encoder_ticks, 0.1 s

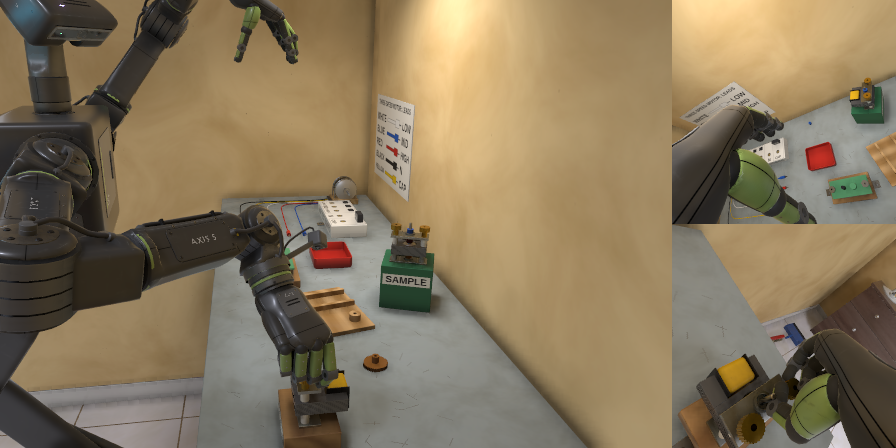R joints 53 85 -63 124 44 -96 106, 383 -470 95, 2 -5 -100, 38 -92 5, 0, tips 23 40 104, 19 59 106, 7 44 67, -10 42 59, -21 40 54. L joints 144 20 -89 81 102 -103 69, 424 56 515, 0 0 -100, -99 -14 0, 96, tips 15 12 123, 21 -106 124, 4 -106 125, -13 -107 122, -28 -104 102. Torso joints 430. Base. Camera 233 -1060 530, 28 91 -32, 96 -29 2
2657,3018,1336,3460,2550,960,3256,0,23,40,104,19,59,106,7,44,67,-10,42,59,-21,40,54,3681,2272,1032,2972,3213,879,2834,96,15,12,123,21,-106,124,4,-106,125,-13,-107,122,-28,-104,102,430,0,0,2048

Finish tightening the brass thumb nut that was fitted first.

2652,3027,1332,3464,2549,965,3260,19,16,23,107,16,72,108,7,44,71,-10,42,62,-21,39,59,3679,2269,1031,2969,3212,880,2832,96,15,12,123,21,-106,124,4,-106,125,-13,-107,122,-28,-104,102,430,0,0,2046
